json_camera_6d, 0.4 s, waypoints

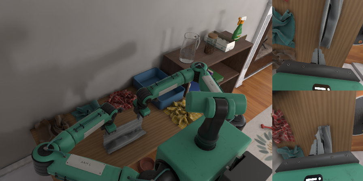R 18 164 1368, -13 65 75, 56 67 -48, 2. L -166 241 1272, -12 65 75, 55 67 -50, 2. Base. Camera 1158, 4 -75 -66
{"right": {"position": [0.018, 0.164, 1.368], "rotation": [0.818, -0.357, 0.452, 0.561, 0.671, -0.484], "gripper": 0.002}, "left": {"position": [-0.166, 0.241, 1.272], "rotation": [0.826, -0.349, 0.444, 0.551, 0.670, -0.497], "gripper": 0.002}, "base": [0.000, 0.000, 0.000]}

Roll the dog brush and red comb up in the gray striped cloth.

{"right": {"position": [0.039, 0.185, 1.347], "rotation": [0.820, -0.355, 0.448, 0.547, 0.715, -0.434], "gripper": 0.004}, "left": {"position": [-0.145, 0.263, 1.250], "rotation": [0.825, -0.351, 0.443, 0.541, 0.715, -0.442], "gripper": 0.000}, "base": [0.000, 0.000, 0.000]}
